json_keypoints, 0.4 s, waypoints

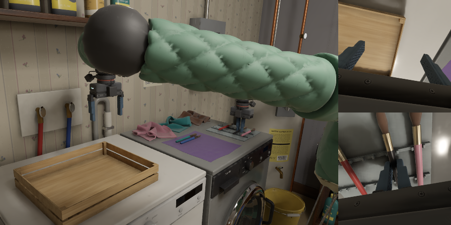R 605 -275 25, 0 0 -100, -100 -1 0, 11. L 819 414 187, 0 0 -100, 0 -100 0, 110. Base. Camera 35 944 449, 64 -72 -26, -74 -67 4
{"right": {"points": [605.5, -275.0, 145.3, 620.3, -274.9, 25.3, 589.4, -275.1, 25.4]}, "left": {"points": [819.6, 413.7, 306.8, 819.3, 348.7, 186.8, 819.3, 478.7, 186.8]}, "base": [0.0, 0.0, 0.000]}

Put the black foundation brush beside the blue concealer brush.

{"right": {"points": [605.5, -274.4, 163.8, 618.8, -274.4, 43.7, 590.8, -274.6, 43.9]}, "left": {"points": [819.7, 413.7, 306.7, 819.5, 348.7, 186.7, 819.5, 478.7, 186.7]}}
